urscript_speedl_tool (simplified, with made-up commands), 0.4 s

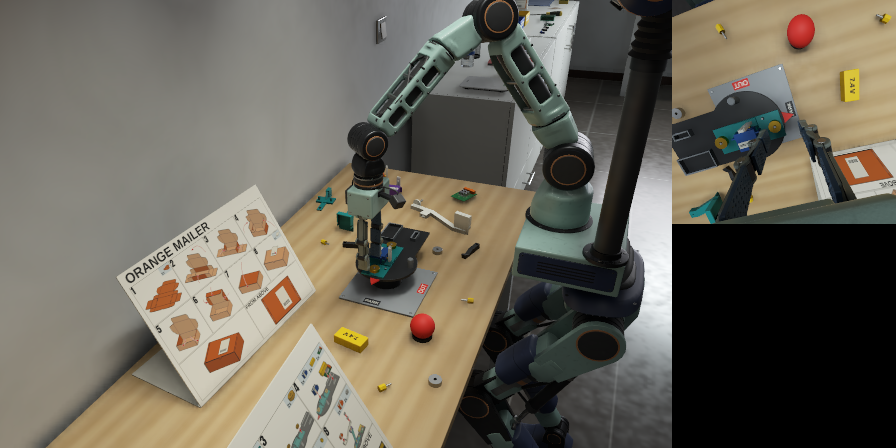R 46 740 1126, 0 100 0, -48 0 -88, 51. Base. Camera 865, -2 50 86, 100 4 0

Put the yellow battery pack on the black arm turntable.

speedl(in_tool([0.045, 0.238, 0.072, 0.02, 0.00, 0.17]), a=5)
rq_move(161)
set_base([0.000, 0.000, 0.000])
